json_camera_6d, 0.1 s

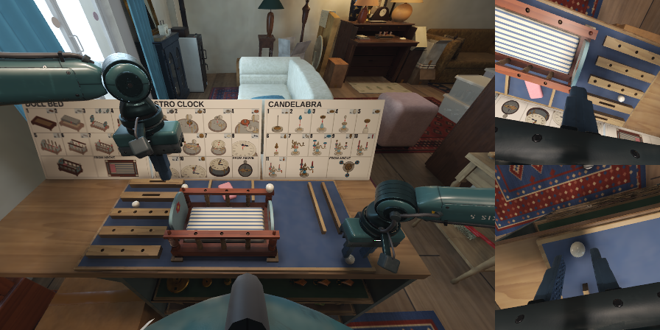R 275 223 502, 1 75 66, -100 0 1, 35. L -186 20 445, 1 74 67, -100 7 -6, 0. Base. Head 0 41. Camera 561, 0 -75 -66
{"right": {"position": [0.275, 0.223, 0.502], "rotation": [-0.010, 0.658, -0.753, -1.000, -0.002, 0.011], "gripper": 0.035}, "left": {"position": [-0.186, 0.020, 0.445], "rotation": [0.088, 0.664, -0.743, -0.996, 0.066, -0.059], "gripper": 0.000}, "base": [0.000, 0.000, 0.000], "head": [-0.001, 0.721]}

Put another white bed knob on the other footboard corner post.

{"right": {"position": [0.275, 0.222, 0.501], "rotation": [-0.010, 0.659, -0.752, -1.000, -0.003, 0.011], "gripper": 0.035}, "left": {"position": [-0.236, 0.021, 0.430], "rotation": [0.062, 0.666, -0.743, -0.998, 0.042, -0.045], "gripper": 0.000}, "base": [0.000, 0.000, 0.000], "head": [-0.003, 0.719]}
